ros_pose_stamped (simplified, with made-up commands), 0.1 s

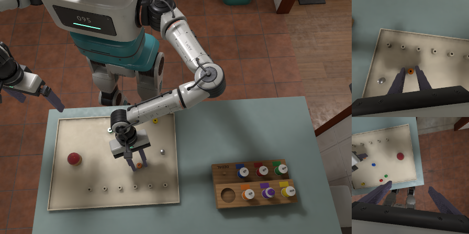R 435 -68 243, 0 0 -100, 0 -100 0, 128. L 513 263 22, 28 19 -94, 58 -82 1, 35. Base. Camera 691 455 1030, -37 -10 -92, -25 97 0
right_pose: {position: {x: 0.4353, y: -0.0679, z: 0.2433}, orientation: {x: -1.000, y: 0.001, z: 0.000, w: 0.000}}
right_gripper: {position: 0.1280}
left_pose: {position: {x: 0.5130, y: 0.2631, z: 0.0223}, orientation: {x: -0.939, y: -0.298, z: -0.166, w: 0.050}}
left_gripper: {position: 0.0349}
base: {forward: 0.0000, left: 0.0000, turn_left: 0.000}

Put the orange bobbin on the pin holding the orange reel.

right_pose: {position: {x: 0.4353, y: -0.0678, z: 0.2433}, orientation: {x: -1.000, y: 0.000, z: 0.000, w: 0.000}}
left_gripper: {position: 0.0159}
